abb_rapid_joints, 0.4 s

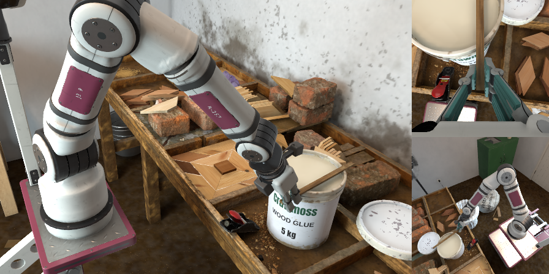R joints -102 -29 -135 124 12 13 121, 719 -255 206, 51 6 -86, 12 -99 0, 11. Torso joints 393. Camera 183 -789 818, 43 74 -52, 87 -49 1
MoveAbsJ [-102.3,-29.2,-135.4,123.6,11.9,13.0,120.9], vmax, fine, tool0;
g_MoveTo 11.1;
Set_torso [393.2];

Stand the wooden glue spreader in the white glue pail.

MoveAbsJ [-104.5,-22.9,-136.6,124.6,6.9,11.7,117.2], vmax, fine, tool0;
g_MoveTo 0.0;
